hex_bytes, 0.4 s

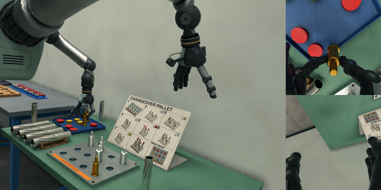R 190 98 782, 29 94 19, -55 0 83, 126, tips 0 -75 145, 23 74 147, 0 74 147, -23 74 147. L -307 422 1387, -1 100 2, 100 1 -2, 17, tips 0 18 143, 23 -86 141, 0 -17 145, -23 -87 141. Base. Camera 524, 2 18 98, 99 -12 0

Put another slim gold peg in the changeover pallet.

80080080080080080000080080080080080080080080080080080080038E8B2787800800800FA3800800800800832820800800800800800800800800800
